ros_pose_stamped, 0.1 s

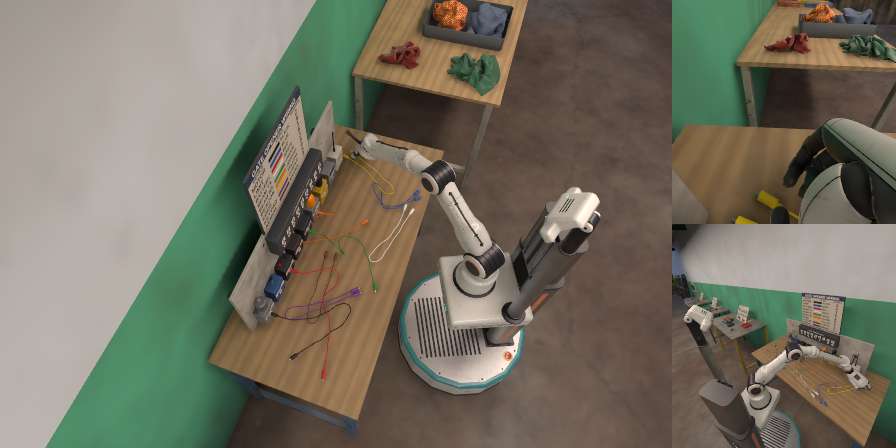R 488 -706 33, 47 -21 -86, -61 -78 -15, 13, tips 24 42 155, 25 91 156, 9 61 105, -14 57 94, -30 56 85. Base. Camera 560 721 1819, 2 -50 -87, -100 5 -5
pose: {position: {x: 0.4878, y: -0.7061, z: 0.0327}, orientation: {x: 0.905, y: -0.333, z: 0.264, w: 0.017}}
gripper: {position: 0.0130}
thumb: {thumb_x: 0.0240, thumb_y: 0.0421, thumb_z: 0.1551}
index: {index_x: 0.0246, index_y: 0.0915, index_z: 0.1565}
middle: {middle_x: 0.0092, middle_y: 0.0614, middle_z: 0.1050}
ring: {ring_x: -0.0144, ring_y: 0.0573, ring_z: 0.0940}
little: {little_x: -0.0303, little_y: 0.0557, little_z: 0.0848}
base: {forward: 0.0000, left: 0.0000, turn_left: 0.000}

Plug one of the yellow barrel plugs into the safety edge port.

pose: {position: {x: 0.5015, y: -0.7196, z: 0.0214}, orientation: {x: 0.905, y: -0.331, z: 0.267, w: 0.022}}
gripper: {position: 0.0133}
thumb: {thumb_x: 0.0238, thumb_y: 0.0420, thumb_z: 0.1546}
index: {index_x: 0.0246, index_y: 0.0913, index_z: 0.1564}
middle: {middle_x: 0.0092, middle_y: 0.0615, middle_z: 0.1052}
ring: {ring_x: -0.0144, ring_y: 0.0573, ring_z: 0.0939}
little: {little_x: -0.0298, little_y: 0.0555, little_z: 0.0846}
